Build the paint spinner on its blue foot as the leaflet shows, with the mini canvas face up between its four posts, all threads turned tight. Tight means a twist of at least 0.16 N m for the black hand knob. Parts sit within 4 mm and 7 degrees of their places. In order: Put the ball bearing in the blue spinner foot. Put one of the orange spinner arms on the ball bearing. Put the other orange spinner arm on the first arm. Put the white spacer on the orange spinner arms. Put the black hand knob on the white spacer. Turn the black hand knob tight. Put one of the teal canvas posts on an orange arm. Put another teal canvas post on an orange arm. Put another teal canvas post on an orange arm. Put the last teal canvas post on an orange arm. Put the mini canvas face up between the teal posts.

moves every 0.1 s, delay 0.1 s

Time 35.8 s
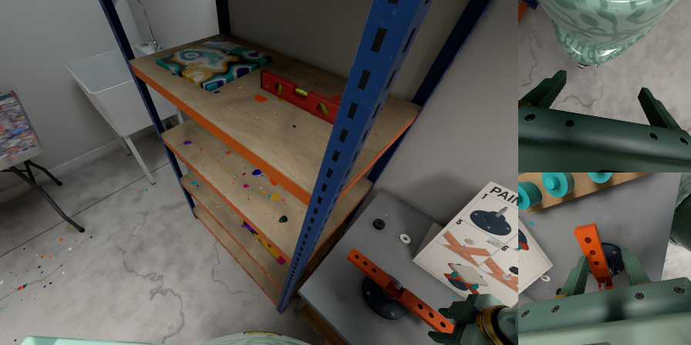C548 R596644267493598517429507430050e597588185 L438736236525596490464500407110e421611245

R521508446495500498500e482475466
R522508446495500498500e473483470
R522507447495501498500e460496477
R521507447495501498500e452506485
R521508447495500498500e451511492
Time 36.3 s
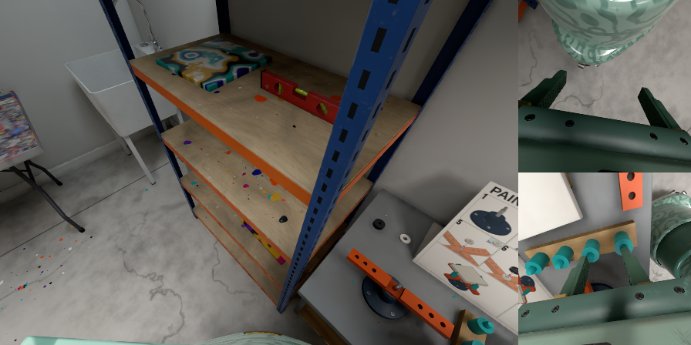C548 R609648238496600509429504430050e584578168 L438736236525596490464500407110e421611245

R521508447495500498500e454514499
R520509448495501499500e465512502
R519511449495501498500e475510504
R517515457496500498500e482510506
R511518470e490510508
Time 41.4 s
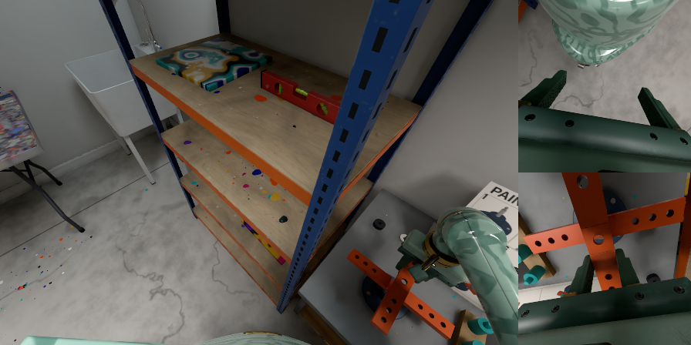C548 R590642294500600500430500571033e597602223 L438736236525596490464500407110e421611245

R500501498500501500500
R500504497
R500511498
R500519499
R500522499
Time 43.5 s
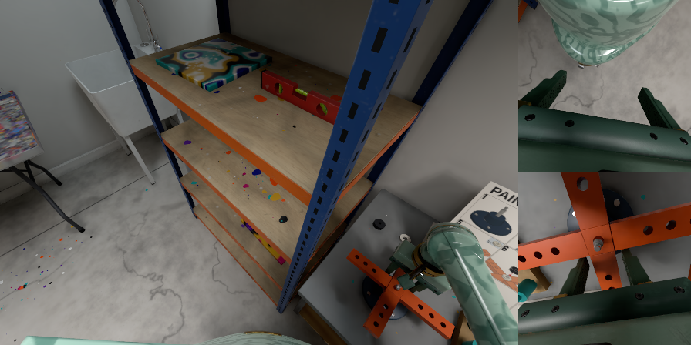C548 R590654293500600500430500572050e592605220 L438736236525596490464500407110e421611245

R509473513500506498500
R517481524501513497500
R523492532502522495500
R525499536502528493497
R527504539502531493500
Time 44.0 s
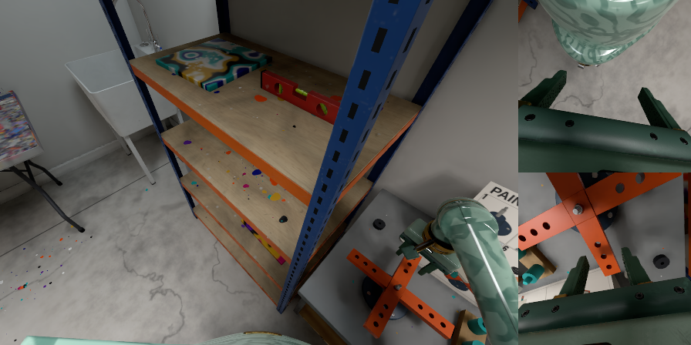C548 R597644303505600501449502586050e595604229 L438736236525596490464500407110e421611245

R529506541503532492500
R528509539503532492500
R525512536503530492500
R522519531503525493500
R518526526503518494500
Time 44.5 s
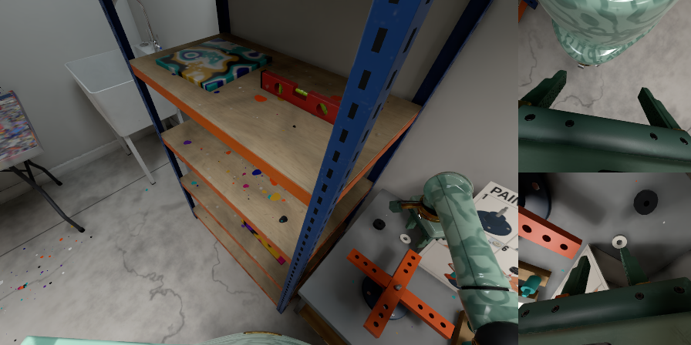C548 R611648323517599497502502600047e592602250 L438736236525596490464500407110e421611245

R513529516502509496500
R506527507
R502517502
hold
R500500500501500500500
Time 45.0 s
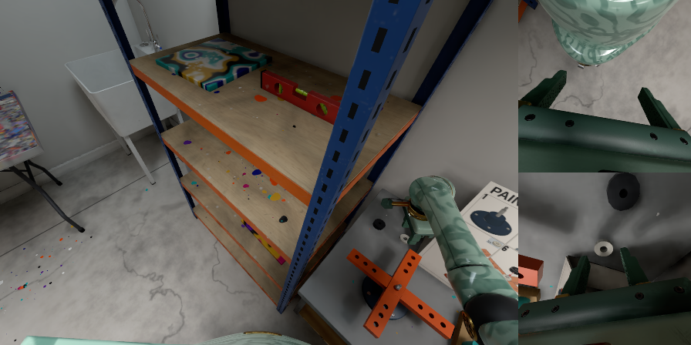C548 R616660329521598496514501599047e591599260 L438736236525596490464500407110e421611245

hold
R500502500
R502508499
R504515498
R504518497
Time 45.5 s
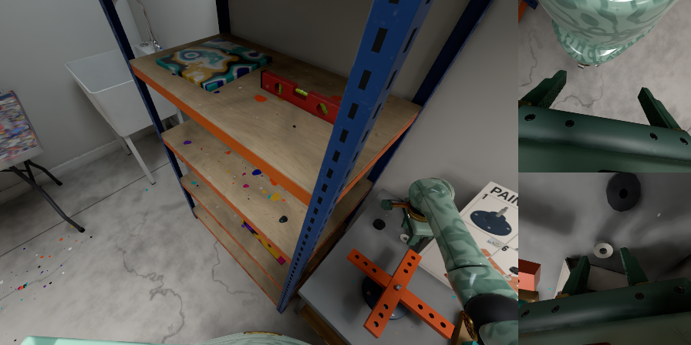C548 R616662329520598497514500599047e591599259 L438736236525596490464500407110e421611245

R504516498
R502509499
hold
hold
R500500499500500500460
R500500499500500500460
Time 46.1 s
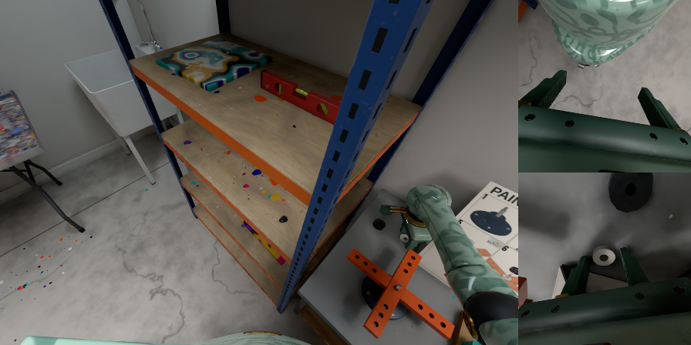C548 R618668328521598497514500599048e591598260 L438736236525596490464500407110e421611245

R500500499500500500461
hold
R500498500
R499487499
R497473498
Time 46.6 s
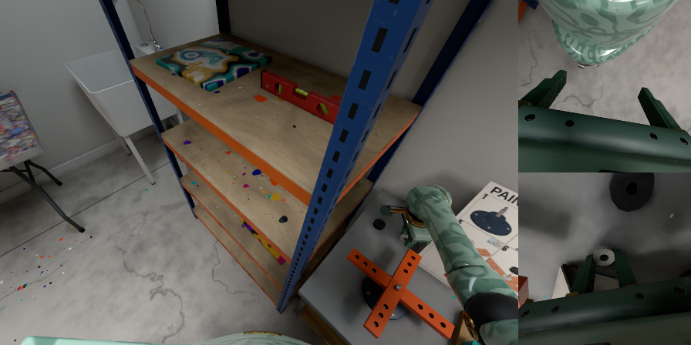C548 R618667328520598497514500599029e591598260 L438736236525596490464500407110e421611245

R492462491500498500500
R486459482499494500500
R479464472499487500500e499512467
R474472466499481500500e500512460
R470479462499478500500e499510457
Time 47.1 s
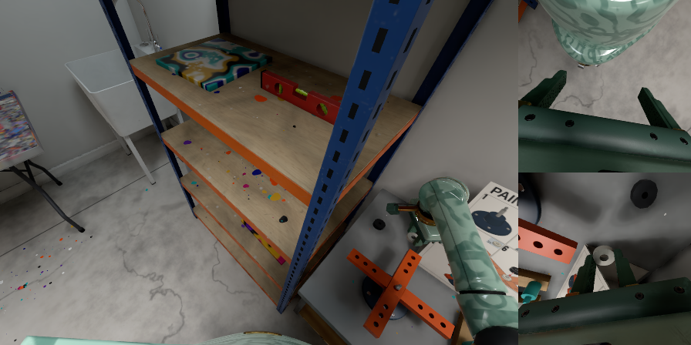C548 R611649319521598501501499600029e591603249 L438736236525596490464500407110e421611245

R468484460499479501500e497508457
R467486459498480501500e497505458
R467487459498479501500
R468489461499477500500
R470493463499477500500
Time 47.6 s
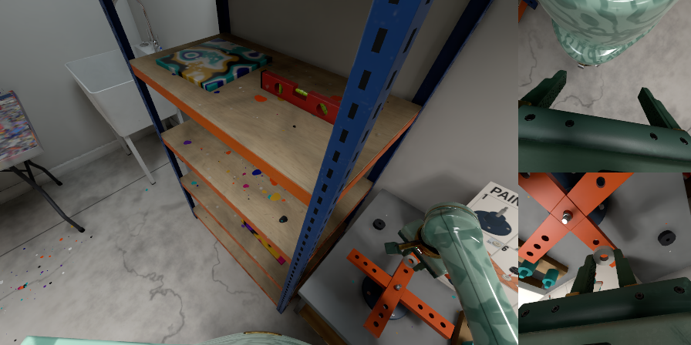C548 R594641299520598508463499593029e591606226 L438736236525596490464500407110e421611245

R476500471499485501500
R484507480499494501500
R492507490
R497503497
hold
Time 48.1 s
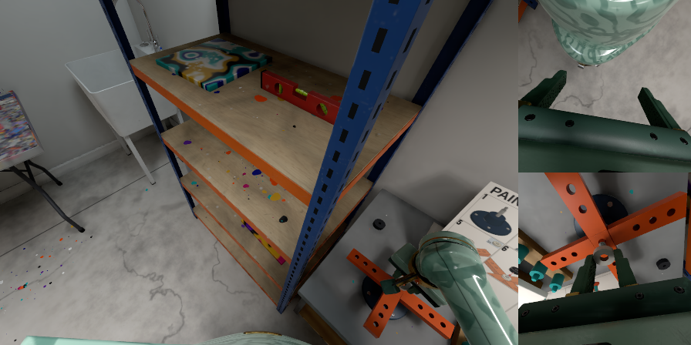C548 R585642288518598511448500585029e591604213 L438736236525596490464500407110e421611245

hold
R500502499
R501505498
R501510498
R500515499
R499517500
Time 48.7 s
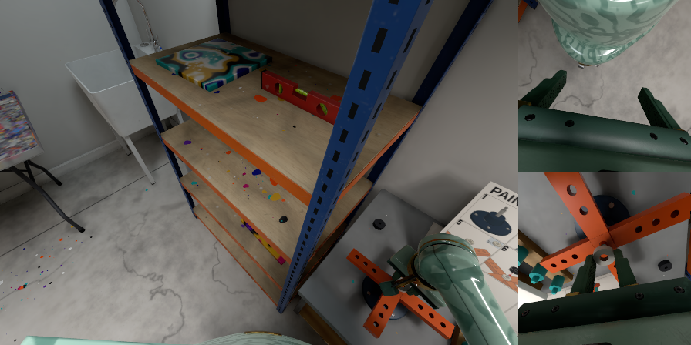C548 R586644288518598511448500585029e592604212 L438736236525596490464500407110e421611245

R500516500
R500510500
hold
hold
R499501499500500500519
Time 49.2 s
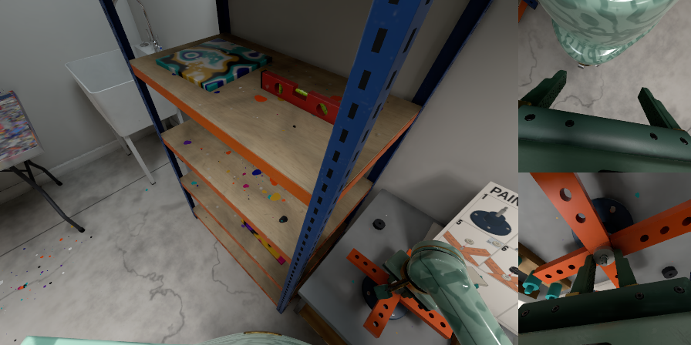C548 R586650288518598511448500585029e592603211 L438736236525596490464500407110e421611245

hold
hold
R500501501
R500499501
R501488505
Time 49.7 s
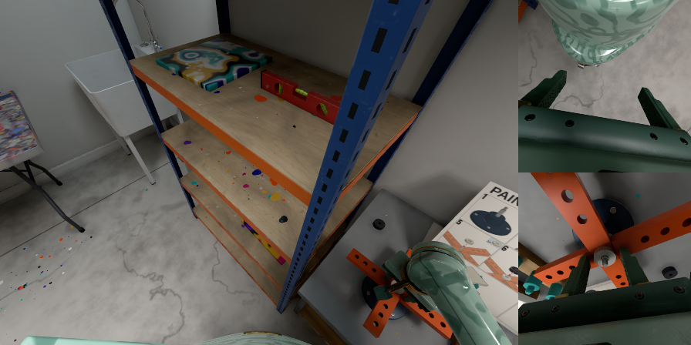C548 R585650288518598511448500585048e592603211 L438736236525596490464500407110e421611245

R503478510499498500500
R504481517498489501500
R506492523497480501500
R507500526496473501500
R507503527496470501500
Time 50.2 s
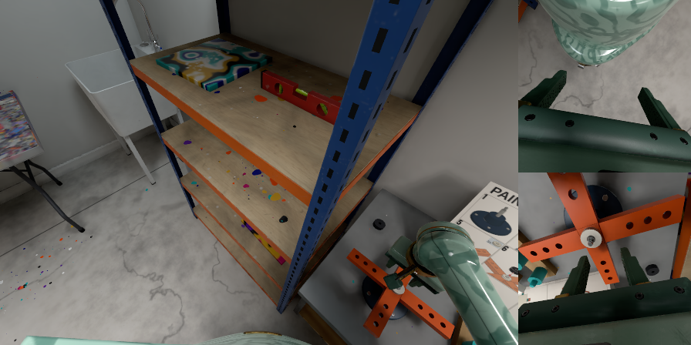C548 R587644294516598511436502577048e595603218 L438736236525596490464500407110e421611245

R507504529496468501500
R508505531496468501500
R509506532496468501500
R509507533496468501500
R508507533496468501500
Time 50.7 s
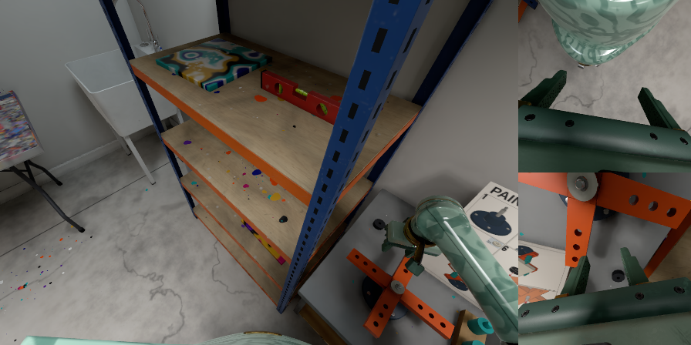C548 R591646311508599510403505525048e603599233 L438736236525596490464500407110e421611245

R508507533496468501503
R508507532496468501500e495495534
R508507532496468501500
R507507529496468501500
R507507527496468501500
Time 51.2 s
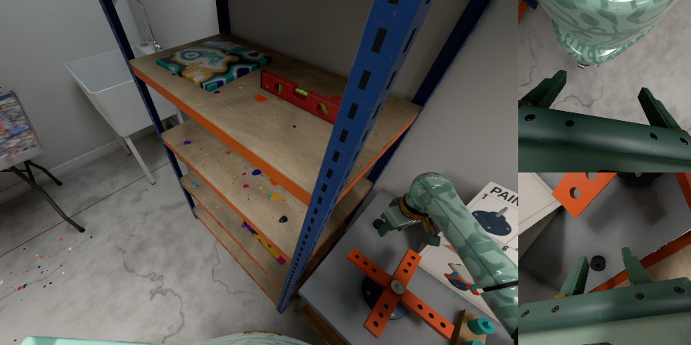C548 R595650326503600506404504473051e602595251 L438736236525596490464500407110e421611245

R506508524496469501500
R505509521497472501500
R505513518498483500500
R504516516499493500500
R502512509
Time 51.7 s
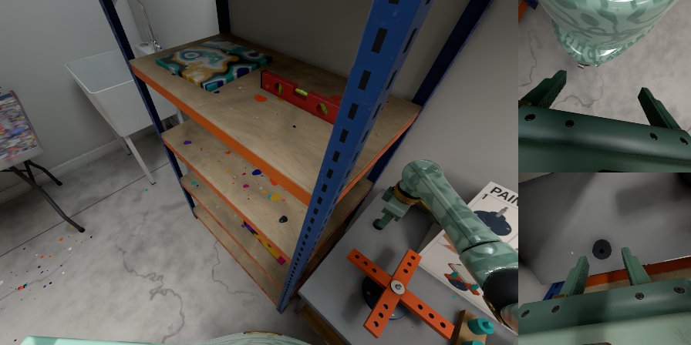C548 R599655339500600500428500431051e598591266 L438736236525596490464500407110e421611245

R500505503
hold
hold
hold
hold
R499500501
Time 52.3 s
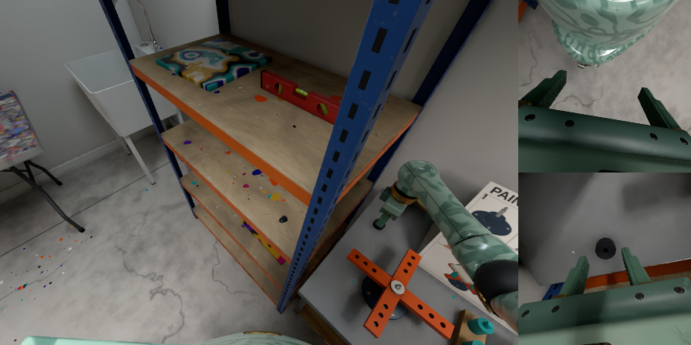C548 R599658341500600500429500430051e595590270 L438736236525596490464500407110e421611245

hold
hold
hold
R500510499
R499520498
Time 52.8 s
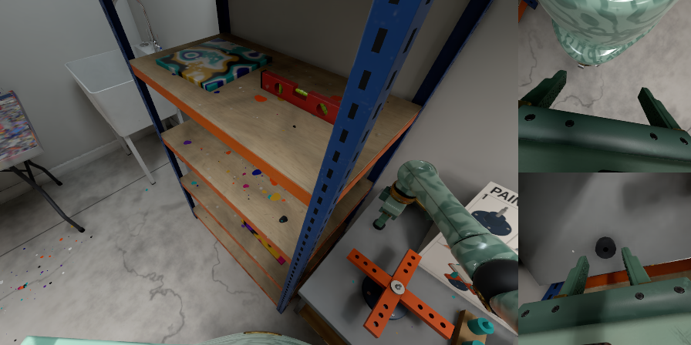C548 R599658341500600500429500430051e595590270 L438736236525596490464500407110e421611245

R499524498
R499520499
R500512499
hold
hold
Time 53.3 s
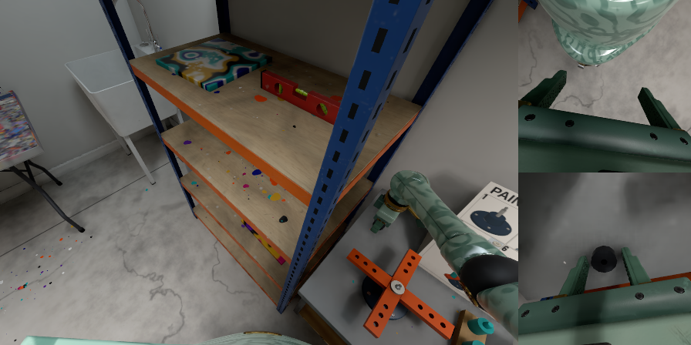C548 R599668341500600500428500430051e591590272 L438736236525596490464500407110e421611245

hold
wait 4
R500499499500500500460
R500499499500500500460
R500500500500500500463
R500500500
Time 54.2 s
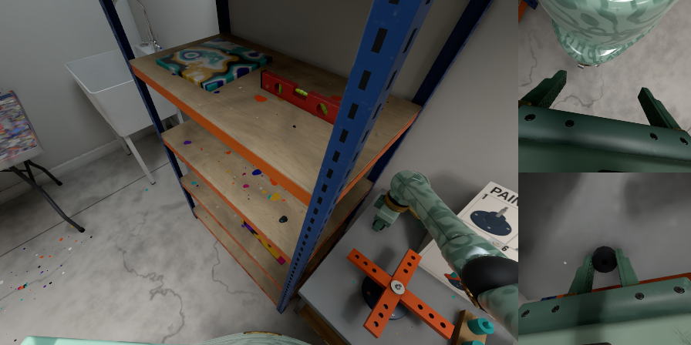C548 R599667341500600500428500430033e592590272 L438736236525596490464500407110e421611245

R499494496
R497484489
R496479483501494500500
R495481479500483501500
R493483475499474501500
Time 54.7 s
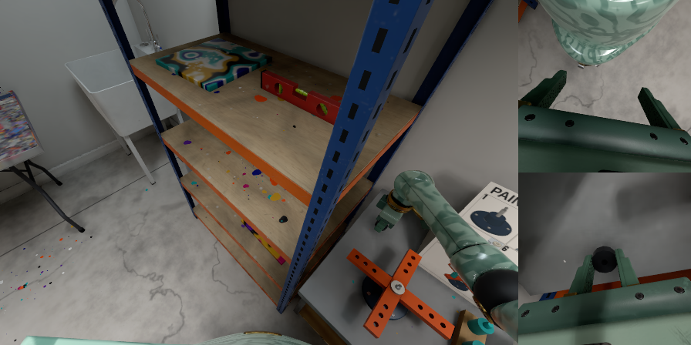C548 R598662337501600501431501428033e596592265 L438736236525596490464500407110e421611245

R492484472499471501500
R491483468499470501500
R491482464499470501500
R490482463499470500500
R490482462499470500500
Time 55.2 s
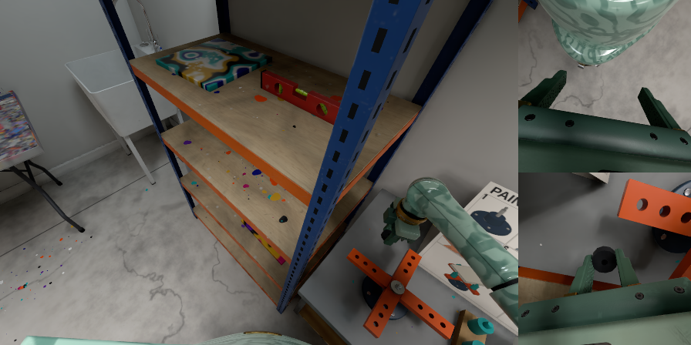C548 R594654324500600501468501405033e607592250 L438736236525596490464500407110e421611245

R490482463499470501500e520488472
R489482463499469501500
R490483464499469501500
R491484465499470501500
R491487469499471501500
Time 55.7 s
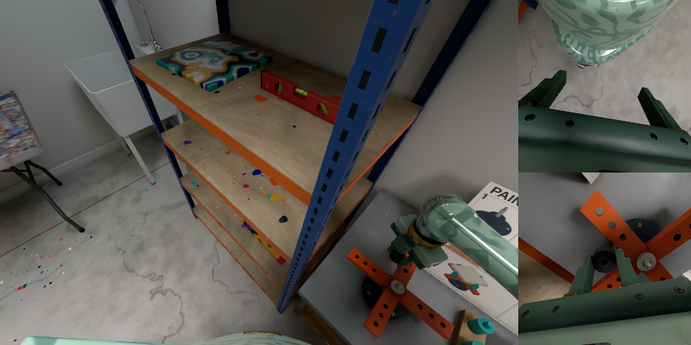C548 R589644303500600501527501404033e618585236 L438736236525596490464500407110e421611245

R492490473499471500500e511486486
R494495478499477500500e507491488
R495502481
R496505486499497500500
R498503492
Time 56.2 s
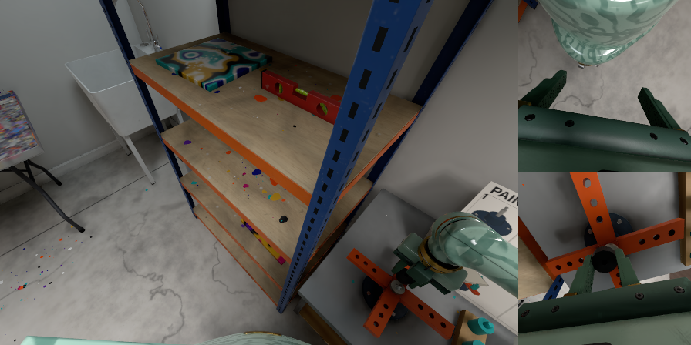C548 R585641290500600500563500422033e624578228 L438736236525596490464500407110e421611245

hold
R500500500
hold
R499501499
R499502498
R499503498
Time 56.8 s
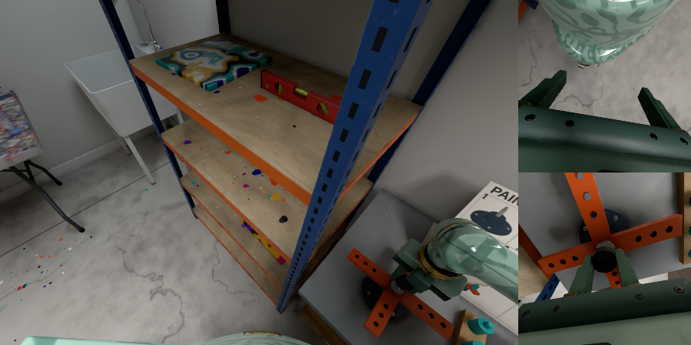C548 R585642288500600500563500422033e624578227 L438736236525596490464500407110e421611245

hold
R500502499
R500505499
R500508500
R500509500
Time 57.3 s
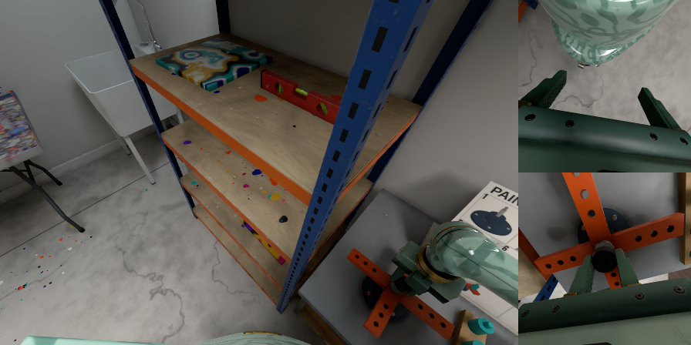C548 R584644287500600500563500422033e623578226 L438736236525596490464500407110e421611245

R500507500
hold
hold
hold
R499501500500522500500
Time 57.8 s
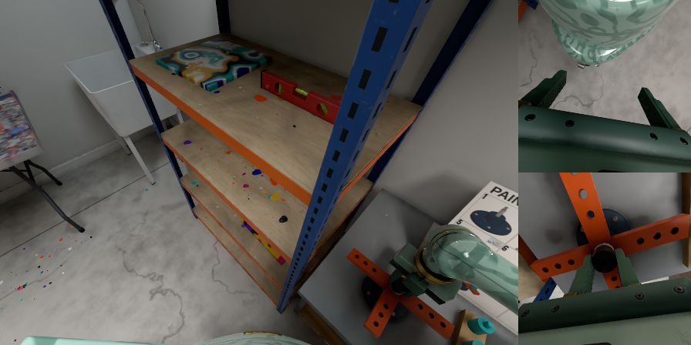C548 R585646287500600500563500422033e622580226 L438736236525596490464500407110e421611245

R499501500501543500500e494507495
R499501500501554500500
R500501500501555500500
R500501500501556499500e493509495
R500501500501556499500
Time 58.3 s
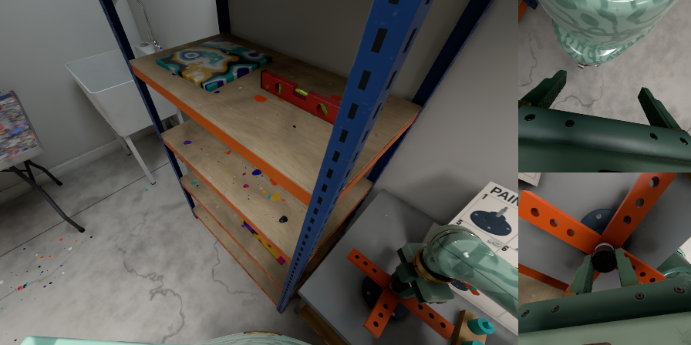C548 R585646287500600500491500400033e621582224 L438736236525596490464500407110e421611245

R500501499501555499500
R500501499501555499500e492509494
R499501499501555499500
R499501499501556499500
R499501499501556499500e490510494
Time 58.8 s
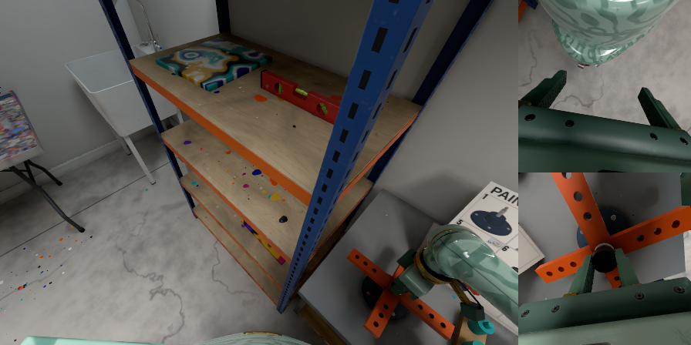C548 R584646287499600500417499444033e617586222 L438736236525596490464500407110e421611245

R499501498500555498500
R499501498500555498500e488511495
R499501498500555498500
R499501498500556498500
R499501498500556498500e488511495
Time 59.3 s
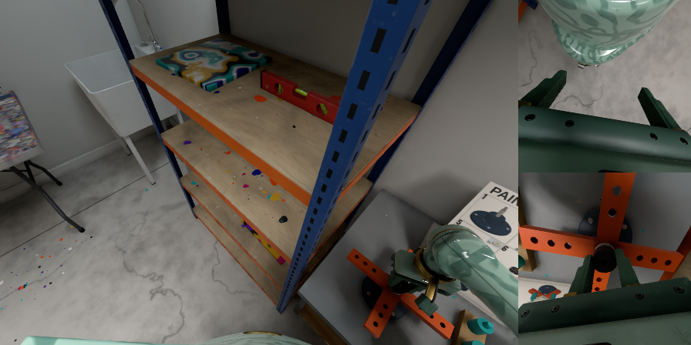C548 R585647287499600500407499538033e612591220 L438736236525596490464500407110e421611245

R498501498500555498500
R498501498500555498500
R498501498500555499500e486511497
R498501498500552499514
R498501498500534499500
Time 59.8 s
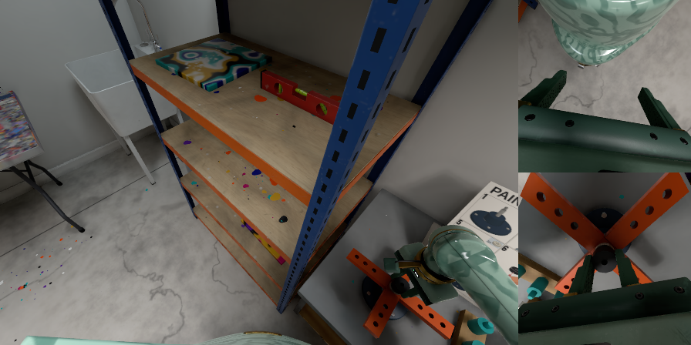C548 R585646287500600500480499598033e607595217 L438736236525596490464500407110e421611245

R499501499
hold
R500500500500496500500
R500500500499478500500
R500499500499457500500e509493504
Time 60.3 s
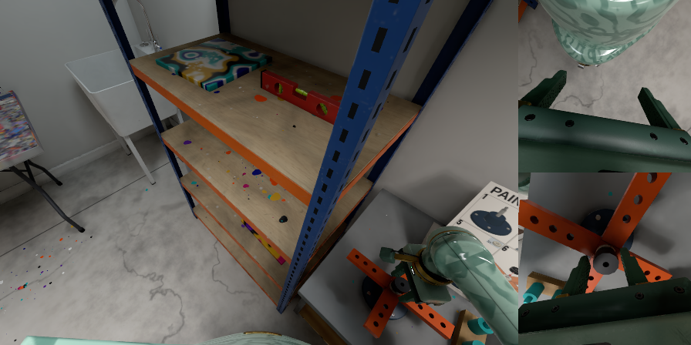C548 R584647287500600500505500600047e605597217 L438736236525596490464500407110e421611245

R501499500500446501500
R500500500500444501500e511491503
R500500500499444501500
R500499500499444501500e510492505
R500499501500444501500
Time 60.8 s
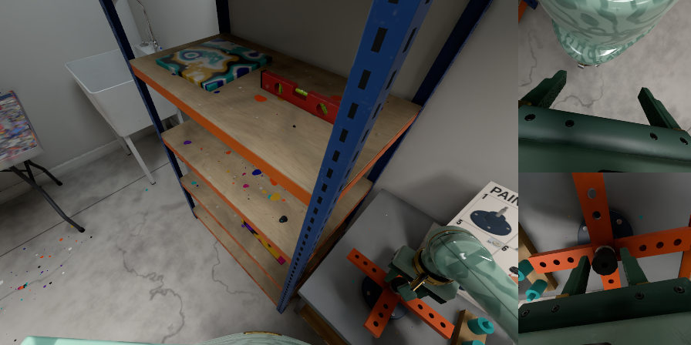C548 R584647287500600500428500569047e610592219 L438736236525596490464500407110e421611245

R500500500500444500500
R500500500500444500500e509491505
R500500500499444501500
R500499500499444501500e508492504
R500499500500444501500
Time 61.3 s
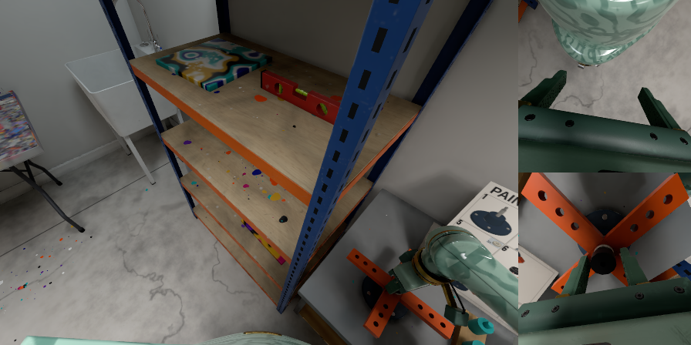C548 R584647287500600500406500466047e616588221 L438736236525596490464500407110e421611245

R500500500500444501500e506493503
R500500500500444500500
R500500500499444500500
R500499500499444500500e506493505
R500499500499444501500
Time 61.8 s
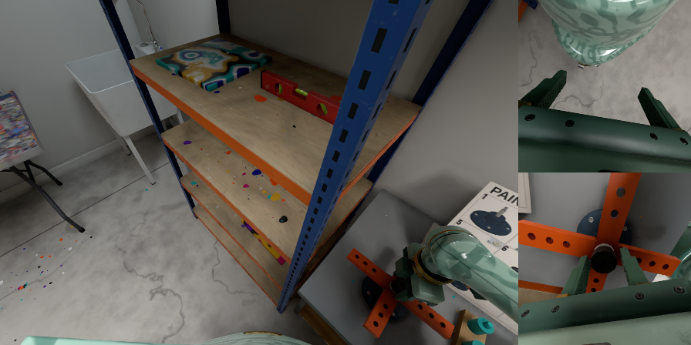C548 R584647287500600500469500405047e619583224 L438736236525596490464500407110e421611245

R500500499500444501500
R500500500500444501500e505494503
R500499500500444501500
R500499500500444500500
R500500500500444500500e504494504
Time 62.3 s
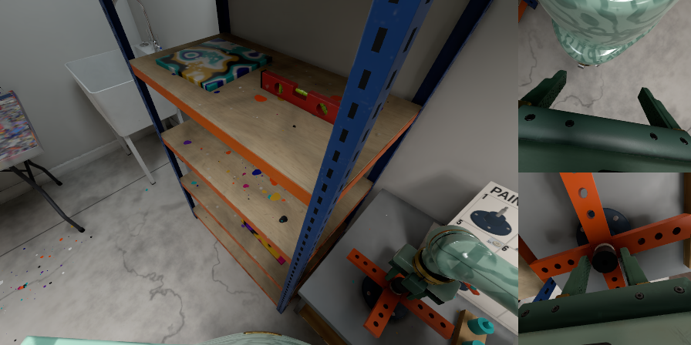C548 R584647287500600500571500429047e622580226 L438736236525596490464500407110e421611245

R500500500499444501500
R500500500499444501500e503496503
R500499500500444501500
R500499500500448501500
R500499500500466500500
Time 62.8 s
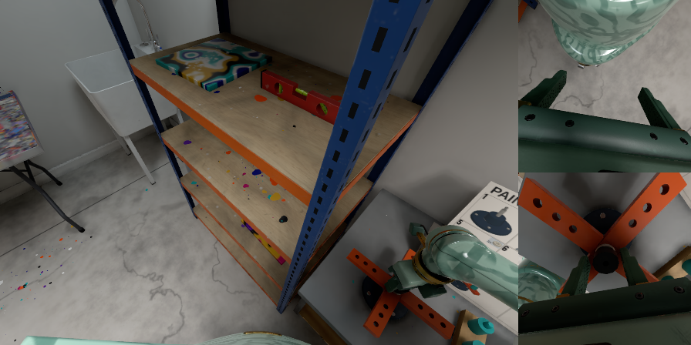C548 R584647287500600500598500522047e624577228 L438736236525596490464500407110e421611245

hold
R500500500500498500500
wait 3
R501500499500500500460
R501500499500500500460
R501499499500500500460
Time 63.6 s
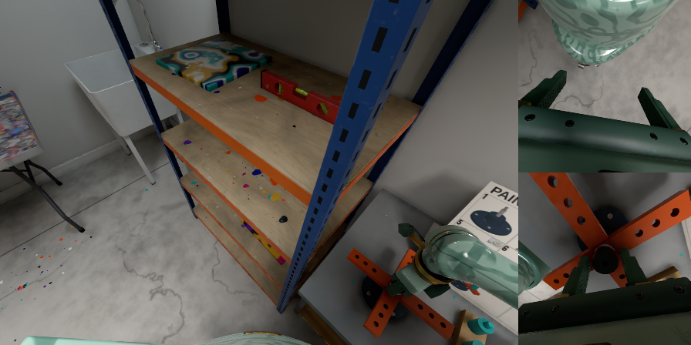C548 R584647287500600500591500541047e625575229 L438736236525596490464500407110e421611245

R500499499500500500490
R500499499500504500490
R500499499500523500490e497504497
R500499499500543500500
R500499499501554499500
